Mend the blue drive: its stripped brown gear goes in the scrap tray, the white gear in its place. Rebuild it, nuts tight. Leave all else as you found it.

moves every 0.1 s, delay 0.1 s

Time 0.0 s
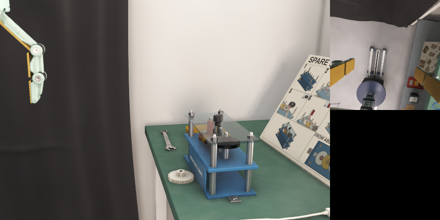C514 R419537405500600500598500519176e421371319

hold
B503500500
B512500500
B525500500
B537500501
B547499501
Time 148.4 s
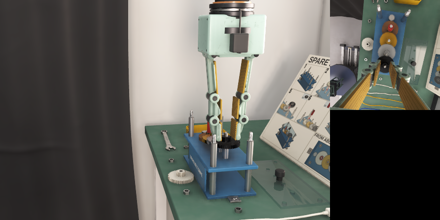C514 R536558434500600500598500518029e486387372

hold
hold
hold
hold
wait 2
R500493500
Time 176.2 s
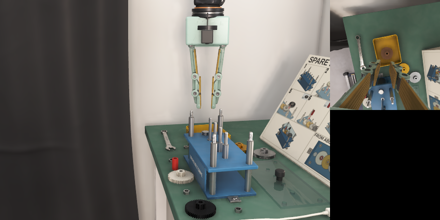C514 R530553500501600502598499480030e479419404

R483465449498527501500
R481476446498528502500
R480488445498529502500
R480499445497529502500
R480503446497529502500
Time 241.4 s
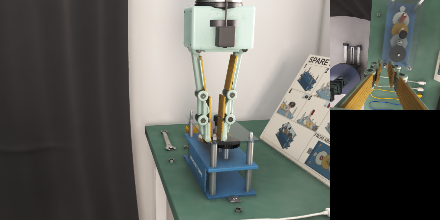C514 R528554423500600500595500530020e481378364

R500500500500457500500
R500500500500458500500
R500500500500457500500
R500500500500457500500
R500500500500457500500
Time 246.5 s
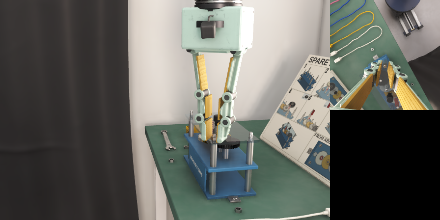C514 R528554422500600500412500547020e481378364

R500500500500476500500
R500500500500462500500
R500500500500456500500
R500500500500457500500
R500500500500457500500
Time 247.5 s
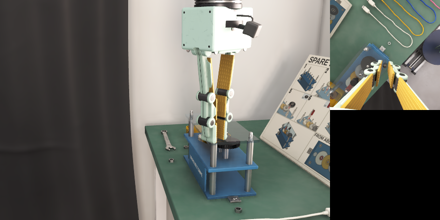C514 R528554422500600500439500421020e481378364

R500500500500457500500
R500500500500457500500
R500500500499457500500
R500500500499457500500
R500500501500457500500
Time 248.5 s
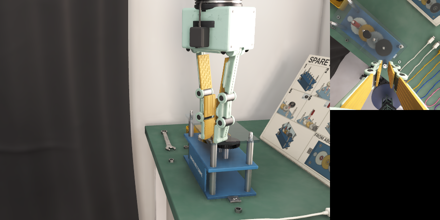C514 R528554423500600500578500438020e481378364

R500500500500457500500
R500500500500457500500
R500500500500458500500
R500500500500457500500
R500500500500457500500
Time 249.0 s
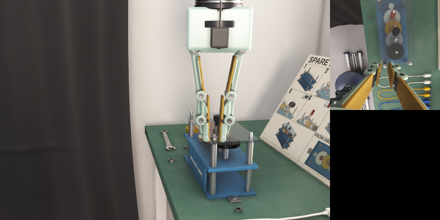C514 R528554423500600500599500511020e481378364

R500500500500457500500
R500500500500458500500
R500500500500457500500
R500500500500457500500
R500500500500457499500
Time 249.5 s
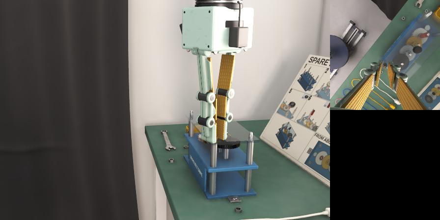C514 R528554423500600500563500577020e481378364

R500500500500457499500
R500500500500457500500
R500500500500458500480
R500500500500471500500
hold
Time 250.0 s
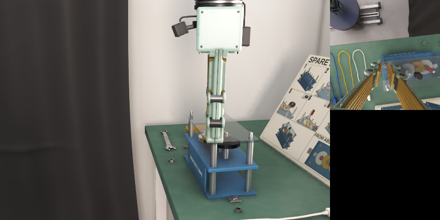C514 R528554423500600500498500600019e481378364

R501500500500498500500
hold
hold
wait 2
R501500500500518500500
R501500500500535500500
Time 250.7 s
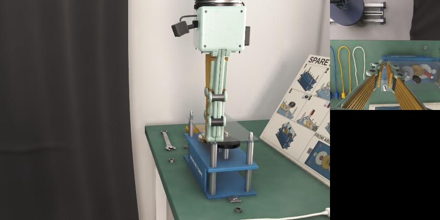C514 R528554423500600500497500600012e481378364

R501500500500544500500
R501500500500544500500
R500500500500544500500
R500500500500544500500
R500500500500544500500
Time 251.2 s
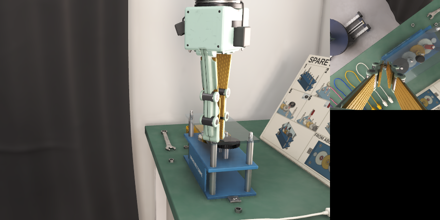C514 R528554423500600500568500574012e481378364

R500500499500543500500
R500500499500543500500
R500500499500543500500
R500500499500543500500
R500500499500543500500
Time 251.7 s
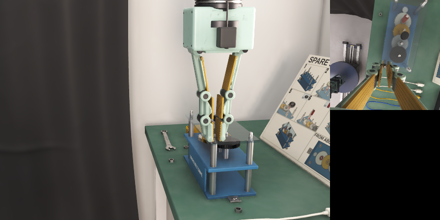C514 R528554423500600500600500505012e481378364

R500500499500543500500
R500500499500543500500
R500500499500542500500
R500500499500542500500
R500500500500543501500
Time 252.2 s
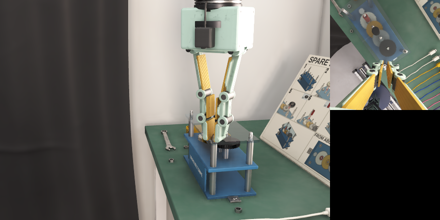C514 R528554423501600500575500434012e481378364

R499500500500543501500
R499500500500543500500
R499500500500543500500
R499500500500543500500
R500500500501543501500
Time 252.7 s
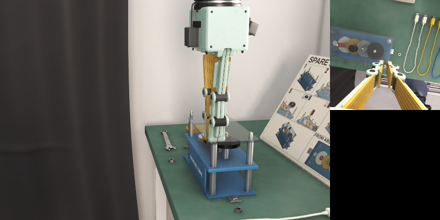C514 R528554423501600500506500400012e481378364

R499500500501543500500
R499500500500543500500
R499500500500543500500
R499500500500543501500
R499500500501542501500
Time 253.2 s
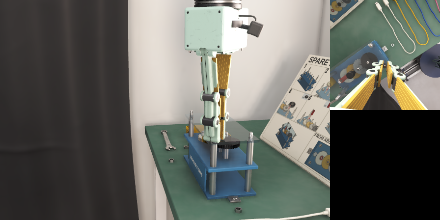C514 R528554422501600499434500425012e481378365

R500500500501542500500
R500500501500543500500
R500500501500543500500
R500500501500543500500
R500500501501543500500
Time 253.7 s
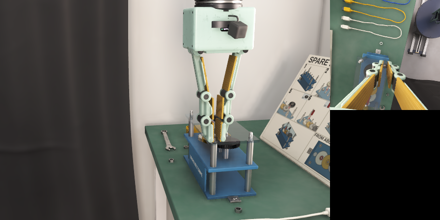C514 R528554422500600500400500492012e481378365

R500500501501543500500
R500500501501535500510
R500500501500519500508
hold
hold
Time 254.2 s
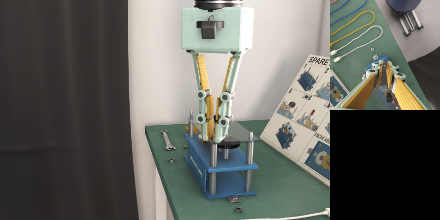C514 R528554423500600500412500547021e481378364

R500500500500491500500
R500500500500476500500
R500500500500463500500
R500500500500458500500
R500500500500457500500
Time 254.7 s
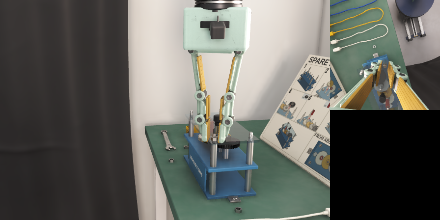C514 R528554423500600500401500512020e481378364

R500500500500457500500
R500500499500458500500
R500500500500458500500
R500500500500457500500
R500500500500458500500
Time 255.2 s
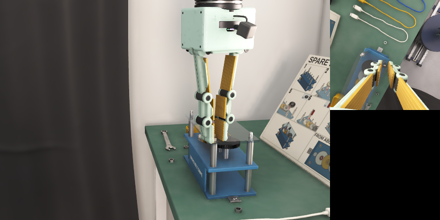C514 R528554423500600500421500439020e481378364

R500500500500458500500
R500500500500458500500
R500500500500458500500
R500500500500458500500
R500500500500458500500
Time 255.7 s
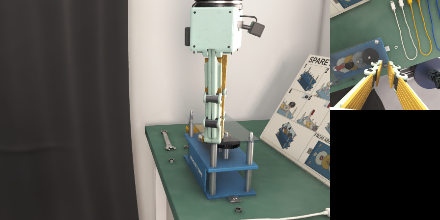C514 R528554423500600500485500401020e481378364

R500500500500458500500
R500500500500458500500
R500500500500457500500
R500500500500458500500
R500500500500458500500
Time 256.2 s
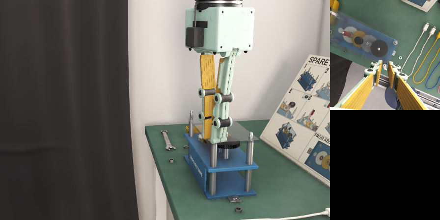C514 R528554423500600500558500419020e481378364

R500500500500458499500
R500500500500457499500
R500500500500458500500
R501500500499458500500
R501500500499458500500
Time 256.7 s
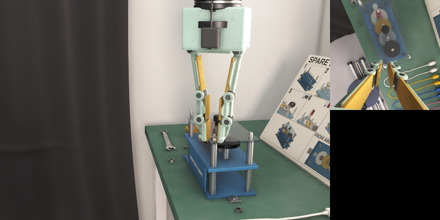C514 R528554423500600500598500482020e481378364

R500500500500458500500
R500500500500458500500
R500500500500462500480
R499500500500476500500
hold
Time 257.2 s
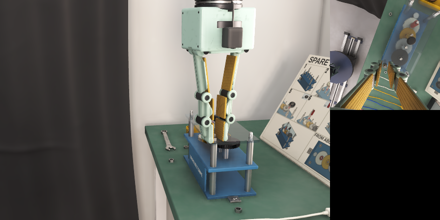C514 R528554423500600500586500551020e481378365

R500500500
hold
hold
hold
hold
R500500500500517500500
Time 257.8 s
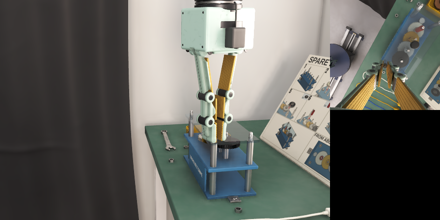C514 R528554423500600500584500554012e481378364

R500500500500534500500
R500500500500543500500
R500500500500543500500
R500500500500543500500
R500500500500542500500
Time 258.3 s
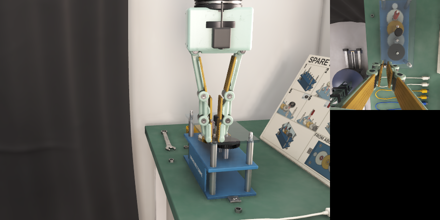C514 R528554423500600500599500486012e481378365

R500500500501542500500
R500500500501542500500
R500500500500543500500
R500500500500543501500
R500500500500542501500
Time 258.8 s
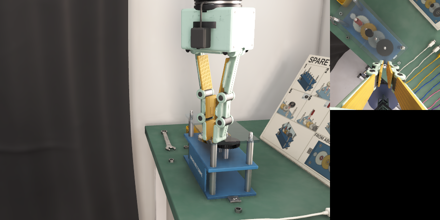C514 R528554423500600499561499421012e481378365

R500500500501543500500
R500500500500543500500
R500500500500542500500
R500500500500542500500
R500500500500543500500
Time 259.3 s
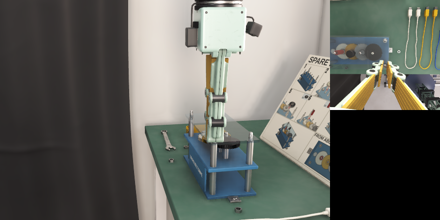C514 R528554423500600500489500401012e481378365

R500500500500543500500
R500500500501543500500
R500500500501542500500
R500500500501543500500
R500500500500540500500
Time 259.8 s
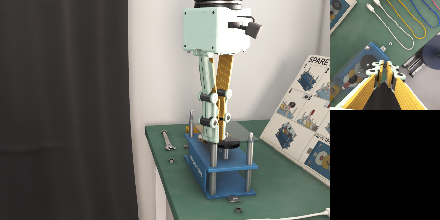C514 R528554422500600500423500436012e481378364

R500500500500526500500
hold
R500500500500502500500
hold
hold
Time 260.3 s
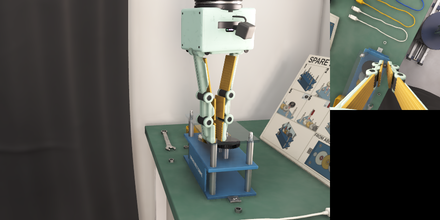C514 R528554423500600500411500455013e481378364

R500500500500501500511
hold
hold
hold
hold
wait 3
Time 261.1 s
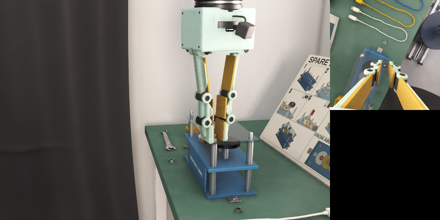C514 R528554423500600500410500456024e481378364

R500499500
R500492500
R500484500500498500500
R500477500500493500500
R500477500500485500500
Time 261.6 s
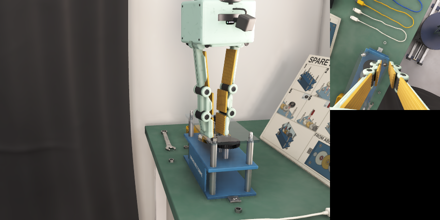C514 R528549422501600500412501452024e479375362

R501485499500474500500
R501495497499464501500
R503500496499459501500
R504500495499458500500
R505500493500459500500
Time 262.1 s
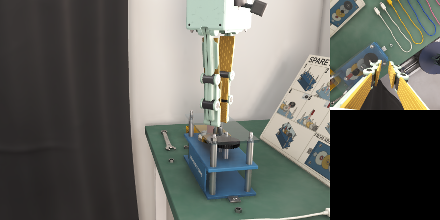C514 R529545421500600500456500410024e478373359

R506501492500459500500
R507500490500460500500
R507499488500460500500
R509500487500460500500
R510503487500460500500
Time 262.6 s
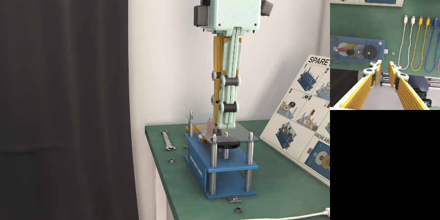C514 R533545416500600500527501404024e481372356

R510508487499461500500
R509519487499461499500
R508530488500460499500
R506539490500459500500
R506544492500459500500
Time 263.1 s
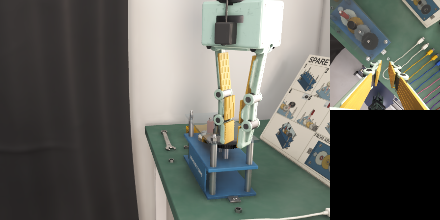C514 R537556410500600500584501446024e488378358

R505546493500459499500
R504544494500459499500
R503535496500463499500
R502527498500469499500
R500514499501481499500
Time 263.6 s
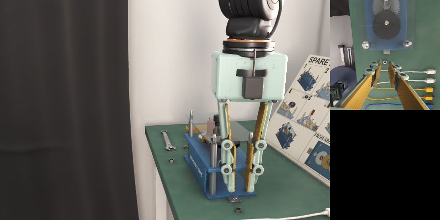C514 R539576407499600499599501511024e498390365

R499505500501492499500
hold
R500499500
R501501500
R500507500
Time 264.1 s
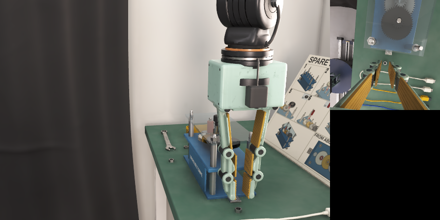C514 R539578407500600500598500518024e498390365

R500516500
R500520500
R500518500
R500511500
R500507500
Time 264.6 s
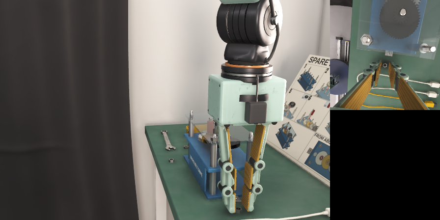C514 R539585407500600500598500518024e501396369

hold
hold
R500500500
R500500500500500500476
hold
hold
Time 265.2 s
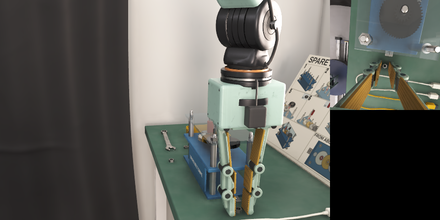C514 R539586407500600500598500518019e502396369

hold
hold
hold
R500492500500498500500
R500482500500493500500
R500468500500481500500
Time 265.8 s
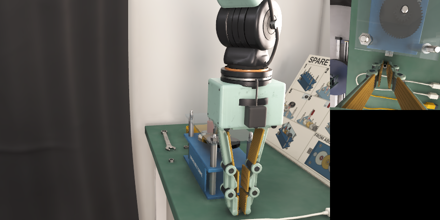C514 R539584407500600500598500520012e500394367

R500459500500470500500
R500453500499463501500
R500451501499461501500
R503452507499461501500
R507453514499461500500
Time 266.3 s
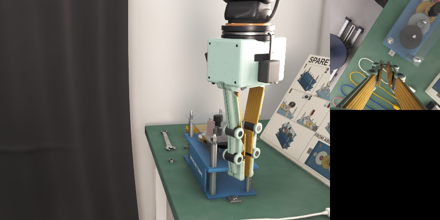C514 R539562407500600501571499571012e491379358

R513458527499461500500
R517465537499461501500
R518482539499461501500
R515498533500463500500
R509511520501474499500
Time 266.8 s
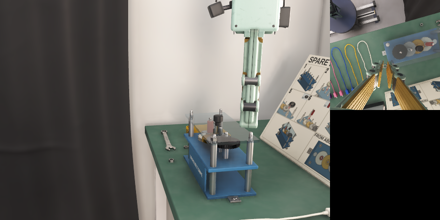C514 R546545422499600498508502600012e489380361

R504514509502486499500
R501511502502494499500
R501505500
hold
hold
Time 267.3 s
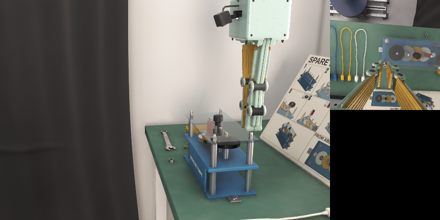C514 R548549426500600500488500599012e490383363

hold
R500502501
R500505501
R500506500
R500506500
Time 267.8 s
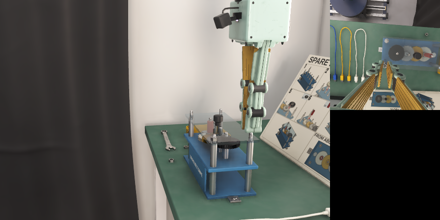C514 R548551426500600500489500599012e491384364

R500506500
R500506500
R500505500
hold
R500500500
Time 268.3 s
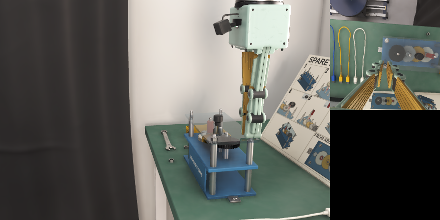C514 R548553426500600500489500599012e491385365

hold
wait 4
R500500500500503500500
R500500500500517500500
R500500500500532500500
R500500500500540500500
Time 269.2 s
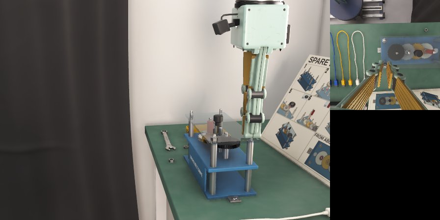C514 R548553426500600500512500599012e491385365

R500500500500541500500
R500500500500541500500
R500500500500541500500
R500500500500541500500
R500500500500541500500
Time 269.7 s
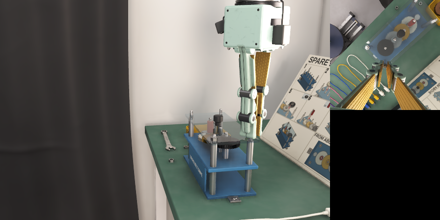C514 R548553426500600500576500565012e491385365

R500500500500541500500
R500500500500541500500
R500500500500542500500
R500500500500542500500
R500500500500542500500
